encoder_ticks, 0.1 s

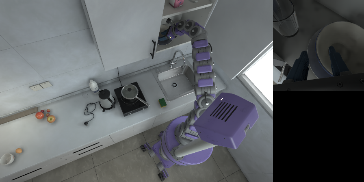R joints 52 14 -12 8 -128 -25 -70, 705 -234 1524, 64 26 -73, 54 -82 19, 46. Torso joints 337. Base. Camera 49 444 2343, 39 -27 -88, -55 -84 1
2638,2207,1917,2139,594,1758,1250,46,337,0,0,2048

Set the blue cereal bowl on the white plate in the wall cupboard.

2624,2177,1948,2186,682,1775,1109,46,337,0,0,2048
